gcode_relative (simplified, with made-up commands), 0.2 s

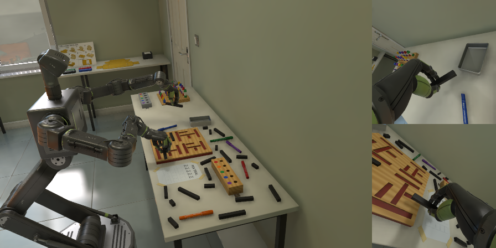R 493 -52 86, 20 -5 -98, 98 3 20, 10, tips 15 34 124, 24 58 126, 6 59 126, -10 42 56, -22 42 51. L 597 440 143, -1 0 -100, -65 -76 1, 10, tips 15 -33 124, 23 -57 126, 6 -58 125, -10 -43 56, -22 -42 51. Base. Camera 485 -1378 832, 9 90 -42, 99 -13 -7

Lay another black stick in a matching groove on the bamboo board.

T1 G91 G1 X-0.4 Y0.0 Z0.2 A0.0 B0.0 C0.0 S0.0
T2 G91 G1 X-0.3 Y-0.2 Z0.2 A0.0 B0.0 C0.0 S0.0
M100 (base) -22.3 18.3 3.8
